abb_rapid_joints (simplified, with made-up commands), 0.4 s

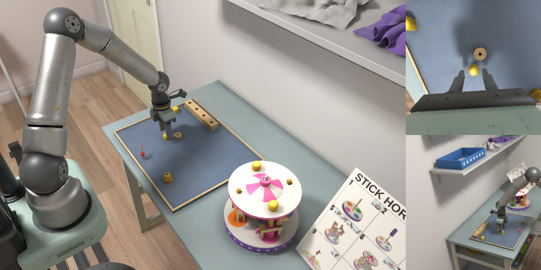R joints -50 41 -34 112 37 38 -7, 479 188 827, 1 0 -100, 0 -100 0, 41. Torso joints 502. Camera 55 -749 1708, 40 63 -67, 83 -56 -3
MoveAbsJ [-50.1,41.4,-34.0,112.0,37.0,37.5,-7.3], v10, fine, tool0;
g_MoveTo 41.4;
Set_torso [501.8];

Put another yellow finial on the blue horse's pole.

MoveAbsJ [-48.4,43.7,-31.6,111.9,38.7,35.0,-8.6], v60, fine, tool0;
